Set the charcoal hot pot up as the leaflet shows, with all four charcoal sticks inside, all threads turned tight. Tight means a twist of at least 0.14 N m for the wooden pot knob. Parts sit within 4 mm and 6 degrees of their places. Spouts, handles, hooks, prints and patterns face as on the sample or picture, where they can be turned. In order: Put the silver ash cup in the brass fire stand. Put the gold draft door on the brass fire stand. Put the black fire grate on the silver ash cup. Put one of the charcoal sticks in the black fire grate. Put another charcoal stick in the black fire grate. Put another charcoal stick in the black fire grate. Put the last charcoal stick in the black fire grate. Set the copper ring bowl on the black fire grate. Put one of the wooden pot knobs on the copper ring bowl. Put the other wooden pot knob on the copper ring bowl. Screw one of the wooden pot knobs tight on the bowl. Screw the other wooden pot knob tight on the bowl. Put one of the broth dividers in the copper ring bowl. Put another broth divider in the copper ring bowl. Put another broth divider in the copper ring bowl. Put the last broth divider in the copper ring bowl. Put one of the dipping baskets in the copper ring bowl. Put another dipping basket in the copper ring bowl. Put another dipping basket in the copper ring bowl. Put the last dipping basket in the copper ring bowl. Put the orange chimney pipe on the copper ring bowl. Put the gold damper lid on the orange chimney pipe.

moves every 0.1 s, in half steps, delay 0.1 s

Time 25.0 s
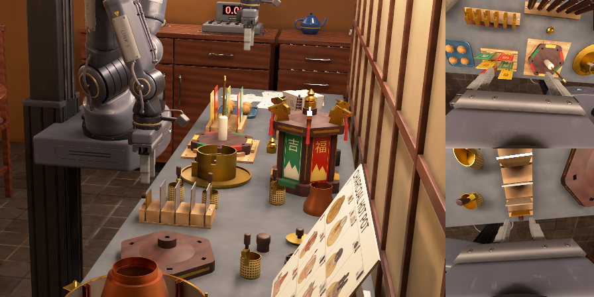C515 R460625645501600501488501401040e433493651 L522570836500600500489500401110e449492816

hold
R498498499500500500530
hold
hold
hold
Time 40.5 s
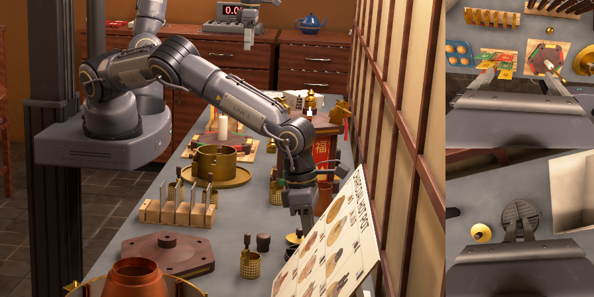C515 R554637586520598496478500402013e476547621 L522570836500600500489500401110e449492816

R467456584500502500500
R458470605
R455476615500502500500
R452478622500502500500
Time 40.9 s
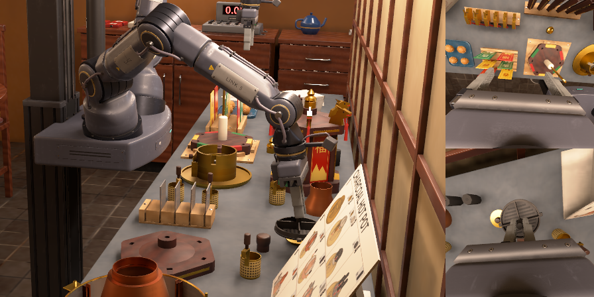C515 R548626603521598495477500403013e470530625 L522570836500600500489500401110e449492816

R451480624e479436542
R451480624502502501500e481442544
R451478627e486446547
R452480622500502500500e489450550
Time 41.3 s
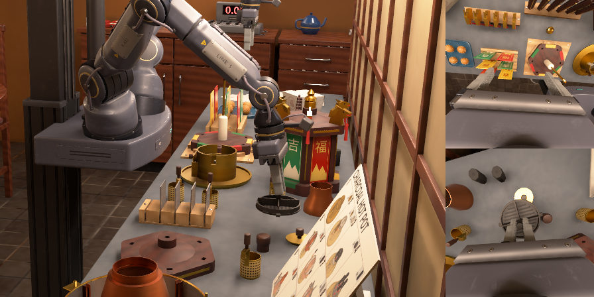C515 R538622628521598495476500403013e465515634 L522570836500600500489500401110e449492816

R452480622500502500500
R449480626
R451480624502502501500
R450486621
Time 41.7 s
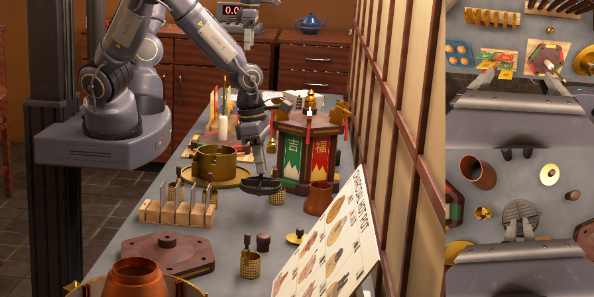C515 R528618653521598494475500403005e462505645 L522570836500600500489500401110e449492816

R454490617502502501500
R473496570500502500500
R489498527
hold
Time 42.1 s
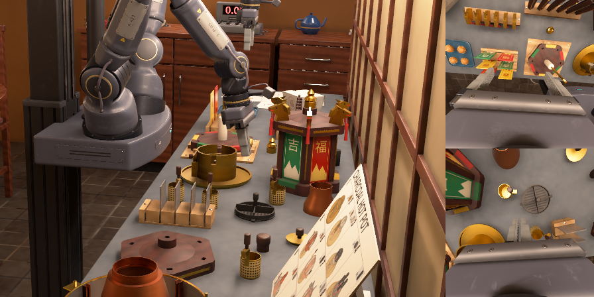C515 R520616675521598494473500404004e462500655 L522570837500600500489500401110e449492816

hold
R507510475502500507536
R516522451505500517500
R526534429507500523500
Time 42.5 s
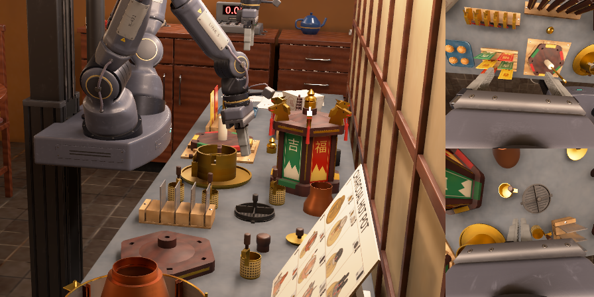C515 R520617675520598494473500404004e463500654 L522570837500600500489500401110e449492816

R528538423507498526500
R521540435507498521500
R511538460503500512500
R504522485
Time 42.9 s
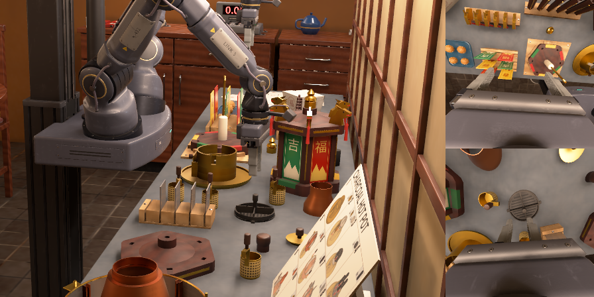C515 R526625660502600500474500404037e471510645 L522570836500600500489500401110e449492816

R500508497500500500500
hold
R498498499500500500500
hold
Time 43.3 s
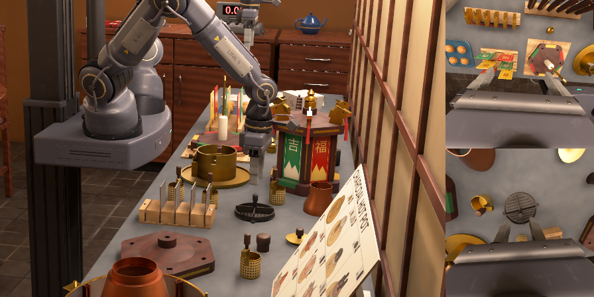C515 R526628658500600500474500404040e473513644 L522570837500600500489500401110e449492816

hold
hold
R498518499
R498536496
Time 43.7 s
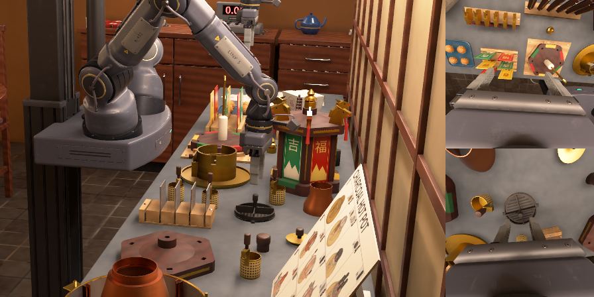C515 R526628657500600500474500404040e473513644 L522570837500600500489500401110e449492816

R498546496
R500542497
R498540499
R497536500
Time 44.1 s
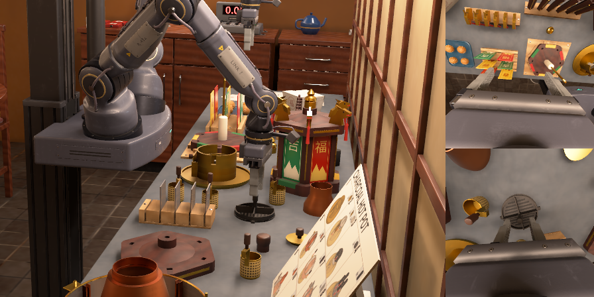C515 R526635657500600500474500404040e478517643 L522570837500600500489500401110e449492816

R499520502
hold
hold
hold
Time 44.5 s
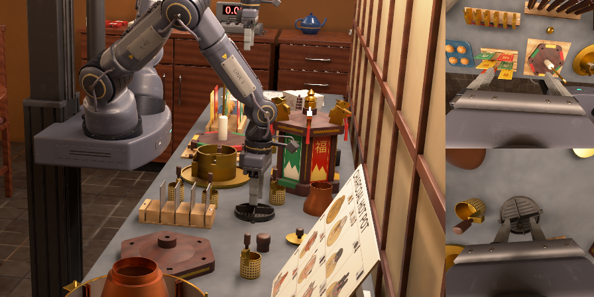C515 R527641657500600500474500404040e481520643 L522570837500600500489500401110e449492816

hold
R498500499
R497500498
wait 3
R498500499500500500467
hold
hold
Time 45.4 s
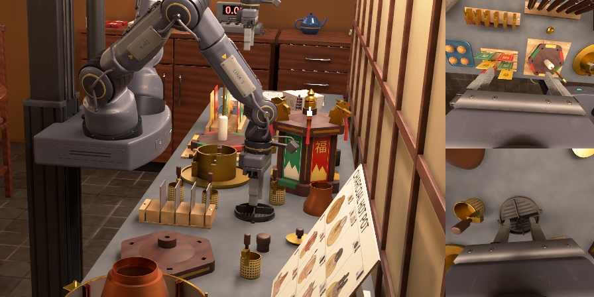C515 R526641657500600500474500404040e481520643 L522570837500600500489500401110e449492816

R499498502
hold
hold
hold
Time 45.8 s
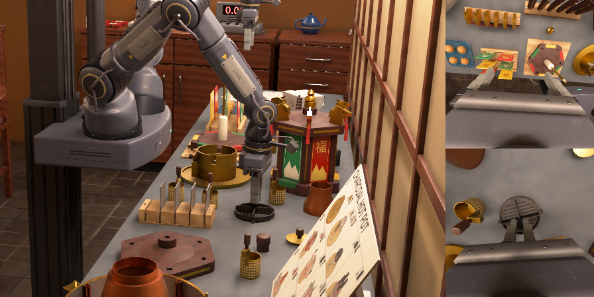C515 R526641657500600500474500404013e481520643 L522570837500600500489500401110e449492816

hold
R497484500
R497458500
R498428503
R495406509e450454502
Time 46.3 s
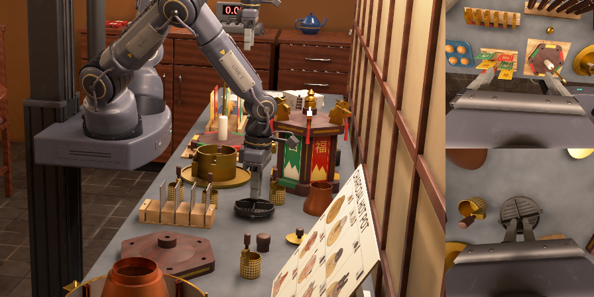C515 R526636657500600500474500404013e479518643 L522570836500600500489500401110e449492816

R491404524
R485422539
R475444564
R465468587500502500500
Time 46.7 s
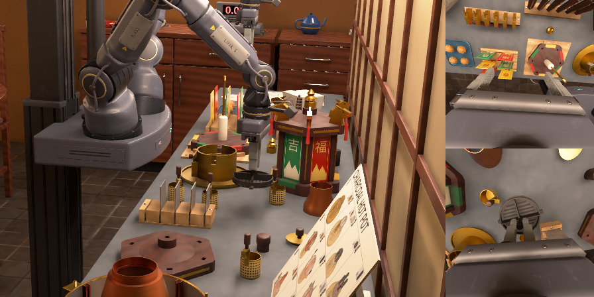C515 R524619663500600500474500404013e469509645 L522570836500600500489500401110e449492816

R457480609
R453484621
R450486628
R449488630500502500500
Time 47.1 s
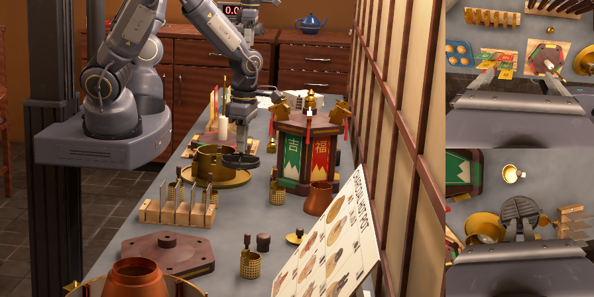C515 R515616685500600500473500404013e468503654 L522570837500600500489500401110e449492816

R449490630
R450492628e523496559
R453494618
R460496599502502501500
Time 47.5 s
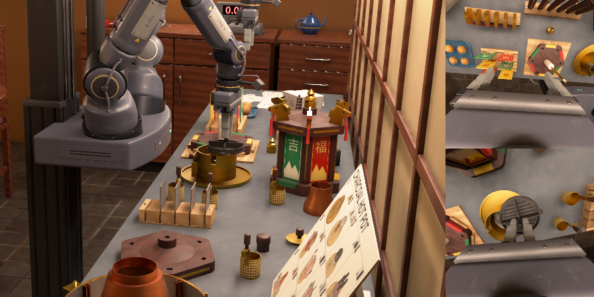C515 R505614712500600499472499404013e471500666 L522571837500600500489500401110e449492816

R470504571
R481516544
R491518521501500498500
R495510506
